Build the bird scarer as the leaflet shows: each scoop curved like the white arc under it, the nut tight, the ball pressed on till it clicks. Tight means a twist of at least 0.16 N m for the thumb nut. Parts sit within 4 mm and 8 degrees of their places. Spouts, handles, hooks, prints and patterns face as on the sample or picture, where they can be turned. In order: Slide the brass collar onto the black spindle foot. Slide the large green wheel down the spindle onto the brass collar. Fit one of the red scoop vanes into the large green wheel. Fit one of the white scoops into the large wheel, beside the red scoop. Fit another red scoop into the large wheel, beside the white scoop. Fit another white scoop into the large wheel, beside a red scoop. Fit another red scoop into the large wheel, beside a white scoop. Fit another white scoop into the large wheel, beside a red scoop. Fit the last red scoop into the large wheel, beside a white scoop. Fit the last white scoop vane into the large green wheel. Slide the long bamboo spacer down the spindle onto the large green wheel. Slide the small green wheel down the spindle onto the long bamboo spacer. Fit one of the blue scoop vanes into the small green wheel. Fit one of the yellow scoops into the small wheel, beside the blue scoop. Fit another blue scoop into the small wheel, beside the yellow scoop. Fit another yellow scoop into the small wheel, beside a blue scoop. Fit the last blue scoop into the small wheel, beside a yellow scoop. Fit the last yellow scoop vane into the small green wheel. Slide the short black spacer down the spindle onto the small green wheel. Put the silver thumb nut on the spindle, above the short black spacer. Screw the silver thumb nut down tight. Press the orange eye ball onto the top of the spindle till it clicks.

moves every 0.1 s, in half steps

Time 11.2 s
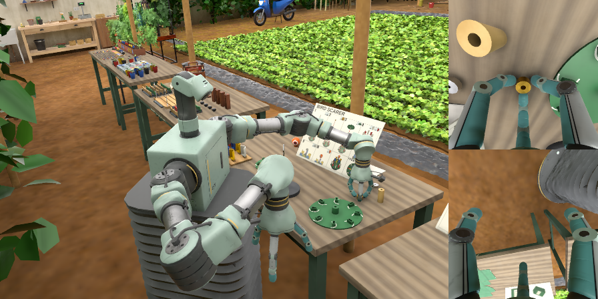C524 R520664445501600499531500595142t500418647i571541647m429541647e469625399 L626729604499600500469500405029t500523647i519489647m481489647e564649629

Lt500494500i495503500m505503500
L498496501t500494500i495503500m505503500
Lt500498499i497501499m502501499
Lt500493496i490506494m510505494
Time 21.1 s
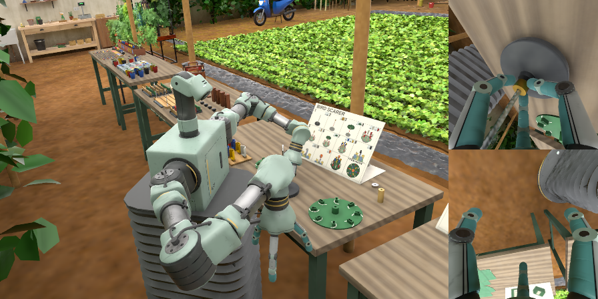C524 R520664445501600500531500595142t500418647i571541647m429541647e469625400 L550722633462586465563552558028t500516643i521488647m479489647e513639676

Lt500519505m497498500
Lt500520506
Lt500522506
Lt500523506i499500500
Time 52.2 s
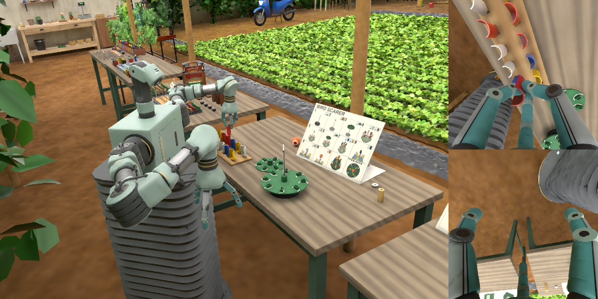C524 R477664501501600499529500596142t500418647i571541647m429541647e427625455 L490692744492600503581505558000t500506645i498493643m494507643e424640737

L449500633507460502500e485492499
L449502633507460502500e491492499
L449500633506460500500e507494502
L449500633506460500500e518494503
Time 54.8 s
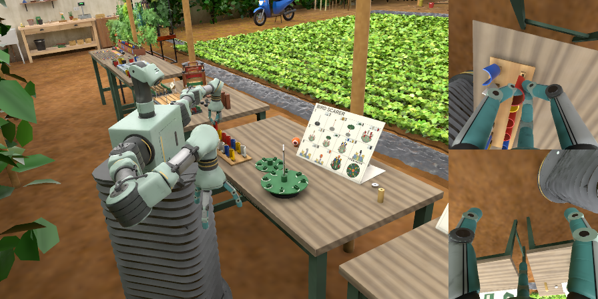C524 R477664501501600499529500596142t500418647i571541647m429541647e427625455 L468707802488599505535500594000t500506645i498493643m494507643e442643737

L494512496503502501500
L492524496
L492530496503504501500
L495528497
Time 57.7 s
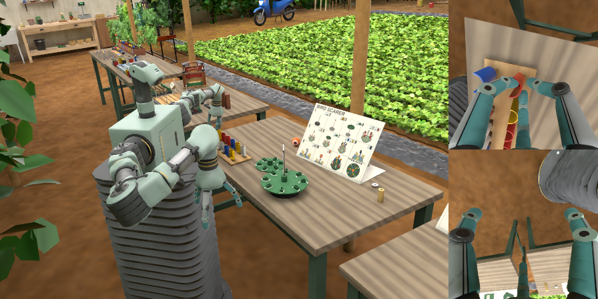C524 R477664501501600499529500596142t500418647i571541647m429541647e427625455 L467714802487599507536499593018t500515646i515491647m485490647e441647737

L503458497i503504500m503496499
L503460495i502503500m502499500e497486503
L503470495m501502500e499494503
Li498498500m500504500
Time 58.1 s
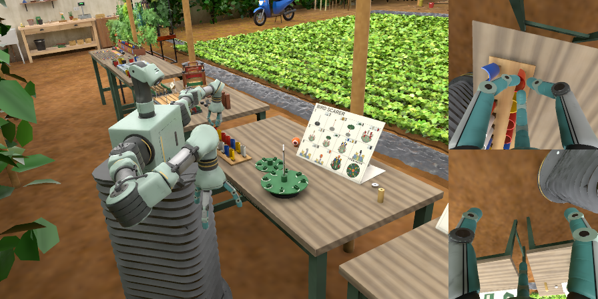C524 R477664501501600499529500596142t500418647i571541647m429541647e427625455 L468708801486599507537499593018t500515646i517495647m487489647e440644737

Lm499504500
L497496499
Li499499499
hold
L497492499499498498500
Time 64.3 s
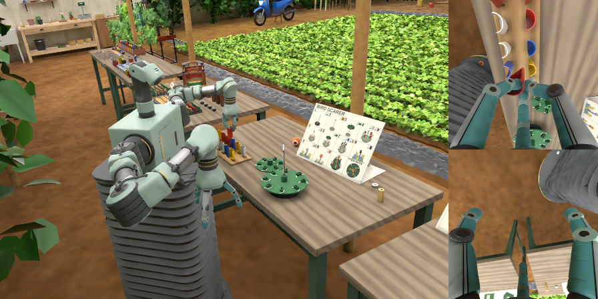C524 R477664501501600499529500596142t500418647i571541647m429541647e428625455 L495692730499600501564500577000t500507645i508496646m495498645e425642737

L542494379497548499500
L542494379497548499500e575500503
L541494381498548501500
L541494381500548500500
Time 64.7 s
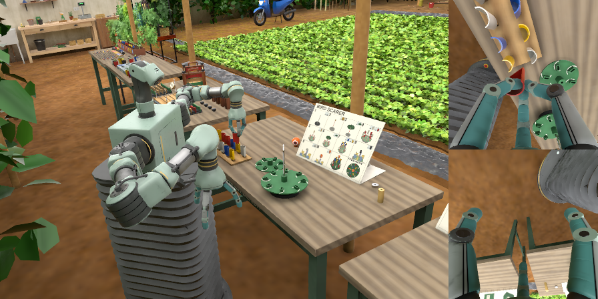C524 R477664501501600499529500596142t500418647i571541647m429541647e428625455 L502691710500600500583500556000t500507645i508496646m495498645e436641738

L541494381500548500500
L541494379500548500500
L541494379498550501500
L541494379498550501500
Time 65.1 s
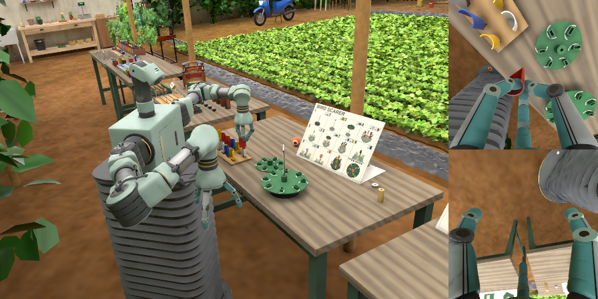C524 R477664501501600499529500596142t500418647i571541647m429541647e427625455 L510691690499600501595500530000t500507645i508496646m495498645e454638736

L543494381498550501500
L541494379500548500500
L542494379499548498500
L541494379499548498500
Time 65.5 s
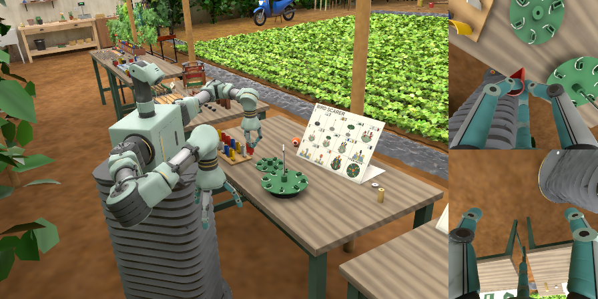C524 R477664501501600499529500596142t500418647i571541647m429541647e427625455 L518690670500600501600500502000t500507645i508496646m495498645e475634728

L541494381497548499500
L541494381498548501500e612478419
L541498381498548501500
L540504386500546500500
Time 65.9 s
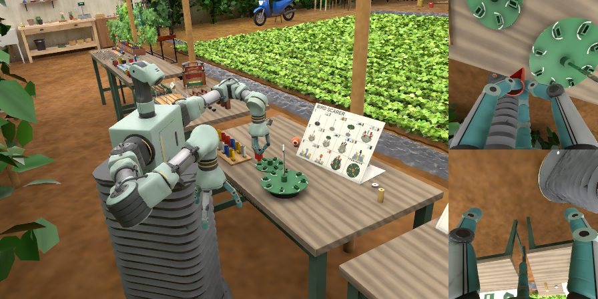C524 R477664501501600499529500596142t500418647i571541647m429541647e427625455 L525690649499600501597501474000t500507645i508496646m495498645e495630715

L533516403500540500500
L526528424500530500500
L514532453
L506530475497508499500
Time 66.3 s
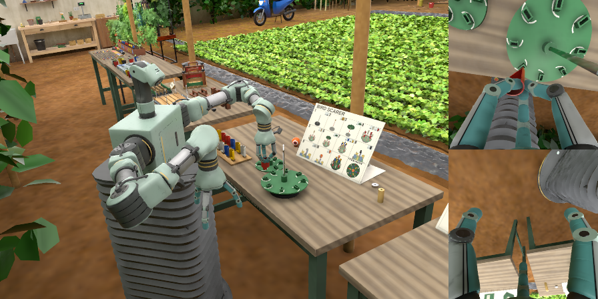C524 R477664501501600500529500596142t500418647i571541647m429541647e427625455 L529695637499600501591502458000t500507645i508496646m495498645e507630703

L501520491
hold
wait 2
Lt501486492i477512483m522508484
hold
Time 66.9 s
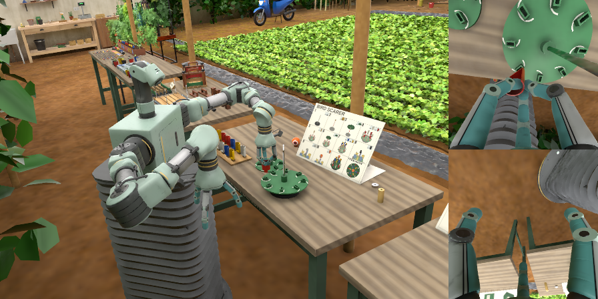C524 R477664501501600500529500596142t500418647i571541647m429541647e427625455 L530697636500600500591501458000t500507645i508496646m495498645e507632702

hold
hold
hold
L499498503
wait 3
L497506503498496501500
L497516503498494501500
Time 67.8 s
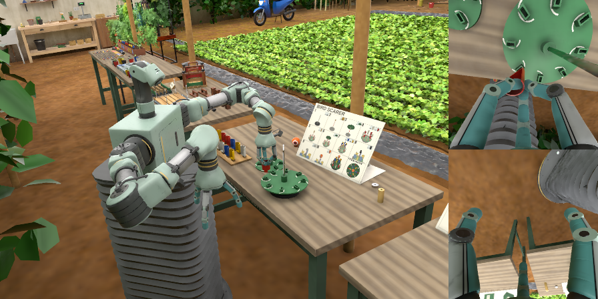C524 R477664501501600500529500596142t500418647i571541647m429541647e427625455 L530697636500600500591501458000t500507645i508496646m495498645e507632703

L497530503497492503500
L497536503
L497538503499496503500t501486492i476513482
L498534501t501486492
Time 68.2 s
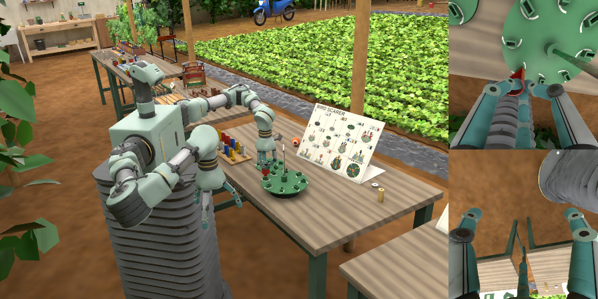C524 R477664501501600500529500596142t500418647i571541647m429541647e427625455 L530703637498600499592501461000t500508645i508496646m495498645e507635703

L498530501t501486492
L498528501t501486492
L496526501t501485491i475513481m524509483
L497528503t501482489i472515477m526510480
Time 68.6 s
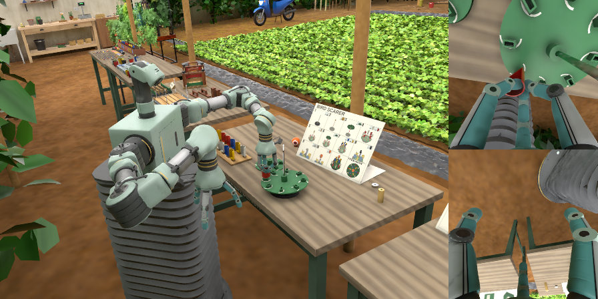C524 R476664501501600500529500596142t500418647i571541647m429541647e427625455 L530707637498600499592501462000t500508645i508496646m495498645e507638703

L497522503500500500500t501480487i470516474m529512477
Lt501479486i469517473m530513475
Lt500478485i471516476m528516475
hold
hold
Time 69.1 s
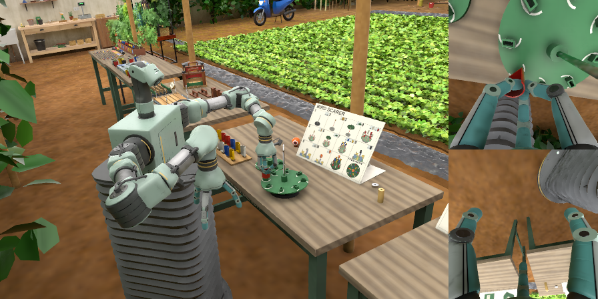C524 R476664501501600500529500596142t500418647i571541647m429541647e427625455 L530708636499600499592501462000t500507645i507496645m495498645e507638703

L497508503
L497500503
L497494503
L497490503t500483489i477513483m523512482
L497490503t500494497i491505495m508505495
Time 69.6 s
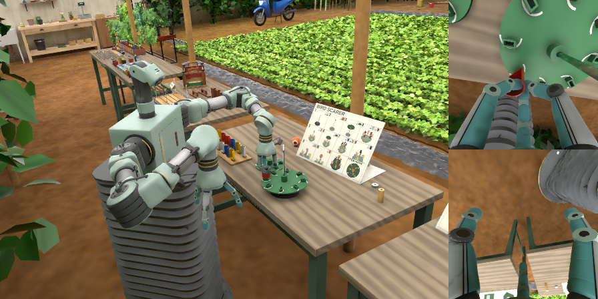C524 R477664501500600500529500596142t500418647i571541647m429541647e427625455 L530707637498600499592501462000t500507645i508496645m495498645e507638703

Lt500501500i500499500m499500500
Lt500502500i501499500m498499500
Lt500502499i502498499m498498499
Lt500503499i502498499m497498499
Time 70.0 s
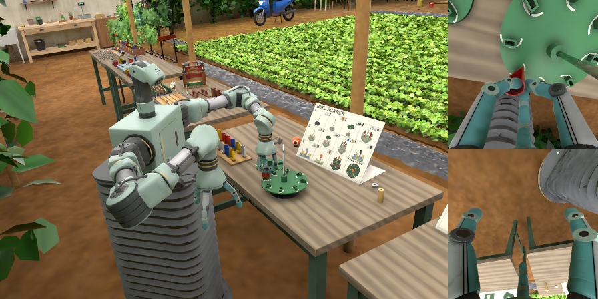C524 R476664501501600500529500596142t500418647i571541647m429541647e427625455 L530707637498600499592501462005t500511645i510494646m492497645e507638703

Li502498499
Lt500502500
L498496501i501500501m497497501
L498486501t500502501i501499501m497497501
L496474501t500502501i501499501m497497501
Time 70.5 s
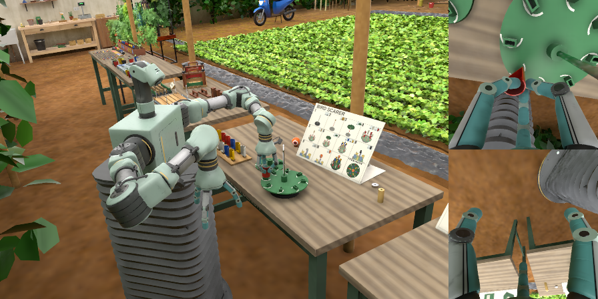C524 R477664501501600500529500596142t500418647i571541647m429541647e427625455 L530706637498600499592501462011t500513645i512493646m489494645e507637703

L492458509500498500500t500502501
L488446523500492500500t500504501i503498501m497498501
L478444547500480500500
L466450570500468500500
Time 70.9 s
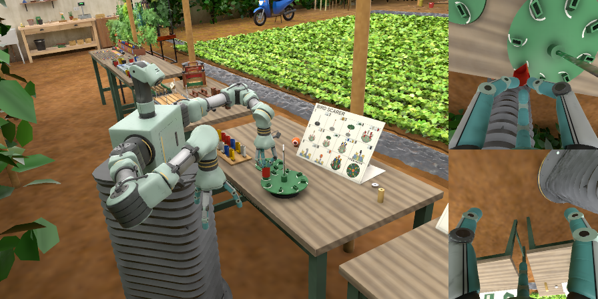C524 R477664501501600500529500596142t500418647i571541647m429541647e427625455 L528699640498600499594501465018t500517646i514491646m486492646e504634707

L454462591502458499500
L449470601502454499500m499499500
L446478606503452501500
L447482608501452502500
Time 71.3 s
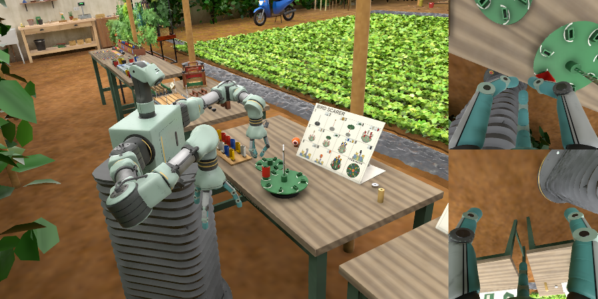C524 R476664501501600500529500596142t500418647i571541647m429541647e427625455 L520693656499600499600501490020t500518646i515491647m485491647e490633720

L445486608501450502500
L445486608502450499500
L445488608502450499500
L447488608502452499500
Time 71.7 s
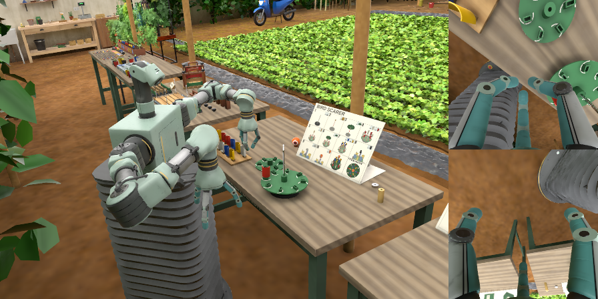C524 R477664501501600500529500596142t500418647i571541647m429541647e427625455 L511691674499600499598501519020t500518646i515491647m484491647e469635731

L447490608503452501500e381518535
L447492608503452501500e385522527
L445494608503452501500
L444496607500452500500
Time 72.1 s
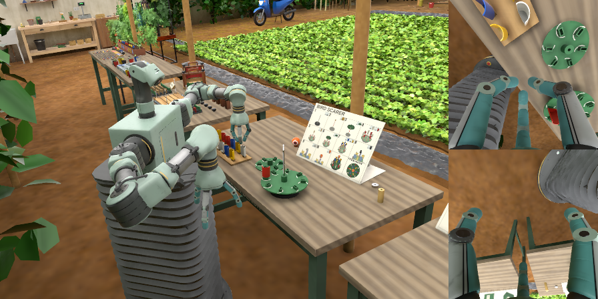C524 R477664501501600500529500596142t500418647i571541647m429541647e427625455 L503690693499600499589501546020t500518646i515491647m484491647e448639737

L445498608502450499500
L445498608502450499500
L445500608503450501500e402510496
L447500608502452499500
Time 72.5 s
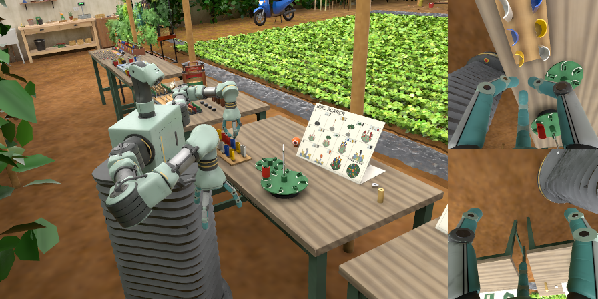C524 R476664501501600500529500596142t500418647i571541647m429541647e427625455 L494690711500600499572501570020t500518646i515491647m484491647e429640737

L447504608500452500500
L447506608502452499500
L445506608503450501500
L444506607503450501500e441504488
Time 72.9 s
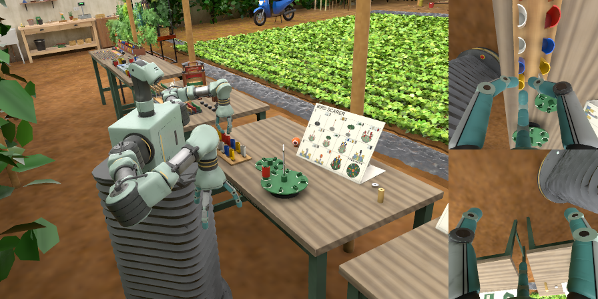C524 R477664501501600499529500596142t500418647i571541647m429541647e427624455 L485691730500600499549501587020t500518646i515491647m484491647e415641735

L444508607502450499500e454510488
L446512606502452499500
L447510608502452499500
L447514608502452499500
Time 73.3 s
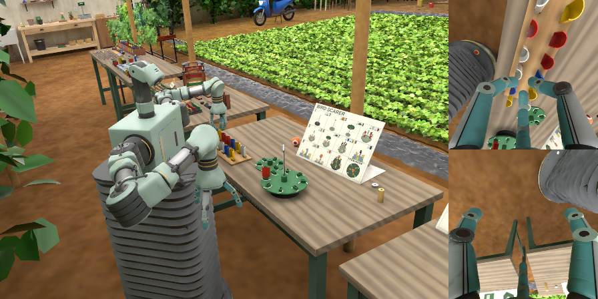C524 R477664501501600499529500596142t500418647i571541647m429541647e428625455 L476693748500600500522500598020t500518646i515491647m484491647e408643733

L445516608502450499500
L446518606502452499500e492514496
L446520606502452499500
L449526601502452499500
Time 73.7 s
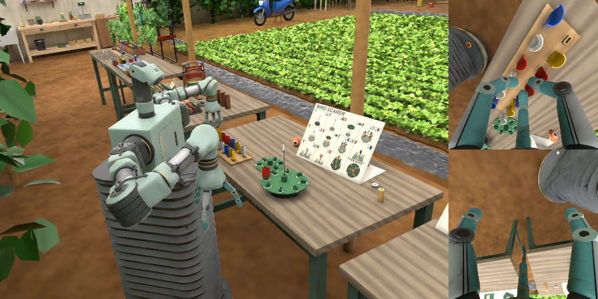C524 R477664501501600500529500596142t500418647i571541647m429541647e428625455 L467697766500600500494500600020t500518646i515491647m484491647e406644732

L455536588502458499500
L462544571502466499500
L475544546500478500500
L485536526
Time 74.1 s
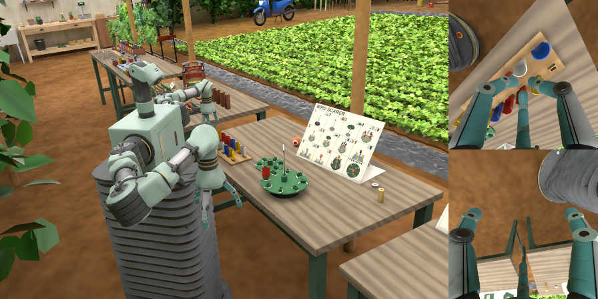C524 R477664501501600499529500596142t500418647i571541647m429541647e428625455 L460704780501600500472500596020t500518647i515491647m484491647e408647733

L495520510
hold
hold
hold
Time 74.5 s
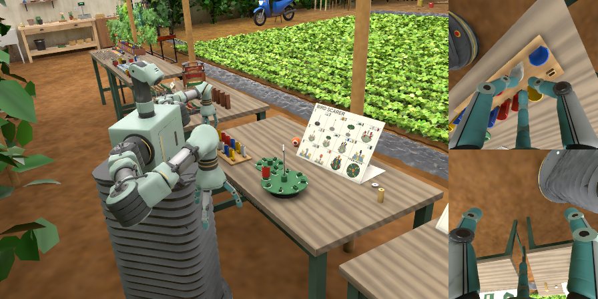C524 R477664501501600499529500596142t500418647i571541647m429541647e428625455 L460707781500600500471500596020t500518646i515491647m484491647e409649733

hold
L497498499
hold
L497498497
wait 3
L497506497
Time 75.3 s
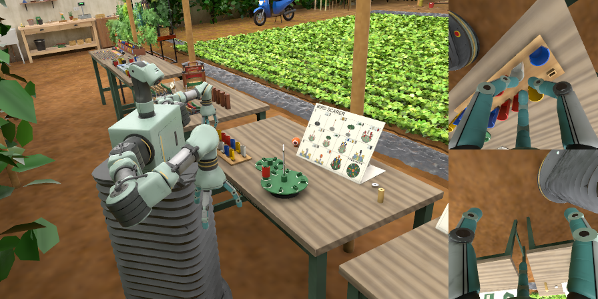C524 R477664501501600499529500596142t500418647i571541647m429541647e428625455 L460707781500600500471500596020t500518646i515491647m484491647e408649733

L497518497
L497532497501500502500
L497540499t500496500i496503500m503502500e505528496
L496538499t500495500m504502500e505530496
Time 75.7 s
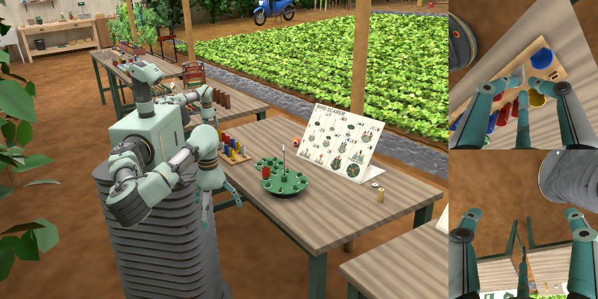C524 R477664501501600499529500596142t500418647i571541647m429541647e428625455 L460712780500600500471500596019t500517647i515491647m485491647e409652732

L497532499t500495500i495503500m504502500
Lt500495500i495503500m504503500
L497506499t500495500i495503500m504503500
Lt500495500i495503500m504503500
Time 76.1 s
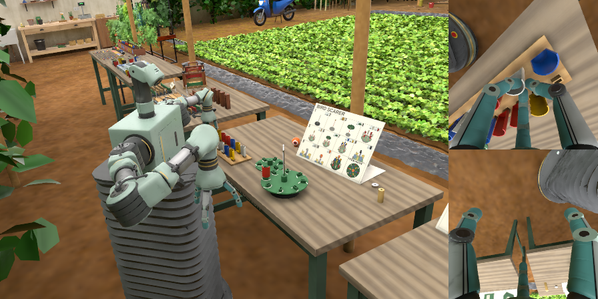C524 R477664501501600499529500596142t500418647i571541647m429541647e428625455 L459716780499600500471500596007t500511647i509495647m489494647e409655732

L497498499t500497500m505502500
Lt500501500i499500499m503501500
Lt500490494i486508491m512507492
Lt500480488i475515481m523513482
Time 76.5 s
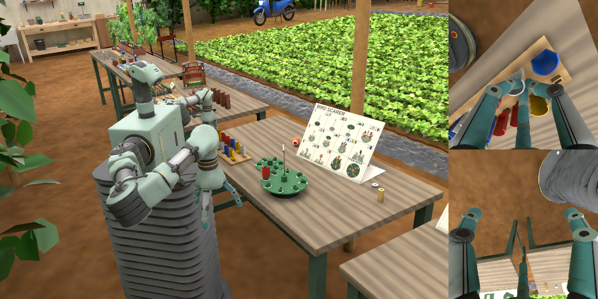C524 R477664501501600499529500596142t500418647i571541647m429541647e428625455 L459716780499600500471500596003t500510647i508495647m492496647e409655732

Lt500477485i471517476m527515477
Li471518476m525512480
L497494499i472518475
L499486498t500480487
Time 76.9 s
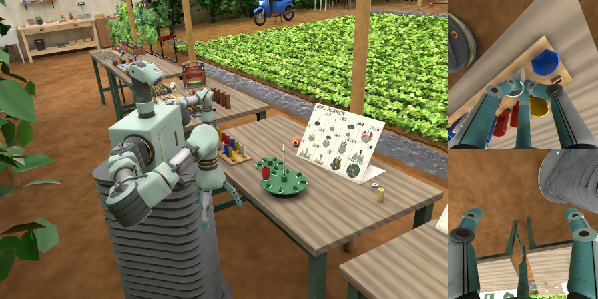C524 R477664501501600499529500596142t500418647i571541647m429541647e428625455 L459716780499600500471500596000t500507645i507495647m494498645e409655732

L499474498
L499456498
L497440499
L500426494
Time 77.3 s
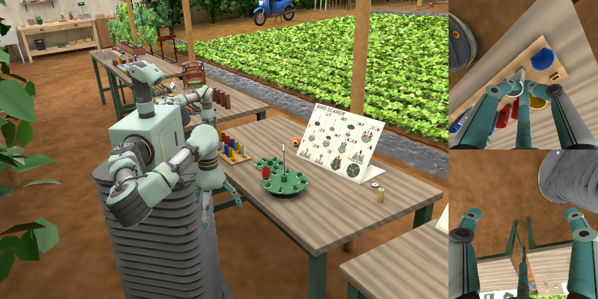C524 R477664501501600499529500596142t500418647i571541647m429541647e428625455 L460711780499600500471500596000t500507645i507495647m494498645e408651732

L503420484i472519475m525511480
L513422464500506500500e487462500
L524430444500514500500t500479486i472520474m526511479
L536442417500524500500i471521473m527511479
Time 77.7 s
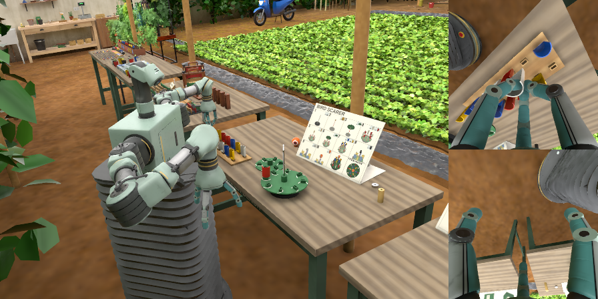C524 R477664501501600499529500596142t500418647i571541647m429541647e428625455 L462698776499600500473499596000t500507645i507495647m494498645e406644733

L544454397499532498500t500478485i471521472m527511478
L549468381499534498500i470521472m528511478
L554478375499536498500t500477485i470521471m528511477e507504502
L555484373498536501500e516508505
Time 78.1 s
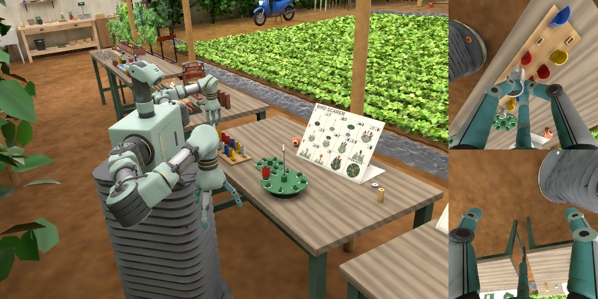C524 R477664501501600499529500596142t500418647i571541647m429541647e428625455 L470692757500600501492499600000t500507645i507495647m494498645e405642732

L557486372498536501500e533508510
L555488373498536501500e540504512
L557490372498536501500e551508515
L555488373497536499500
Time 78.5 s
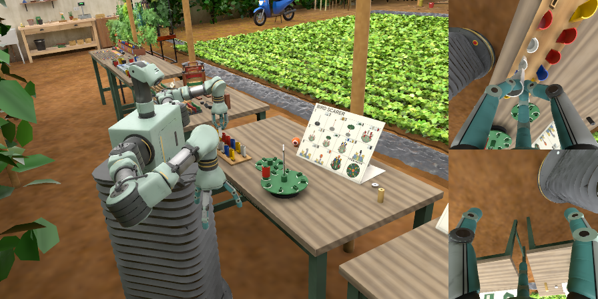C524 R477664501500600499529500596142t500418647i571541647m429541647e428625455 L480690736500600501513499599000t500506645i507495647m494498645e411643734

L557488372499536498500
L555488373500536500500t501478485i470522471m528515475
L555488373500536500500
L555488373498536501500e613498511
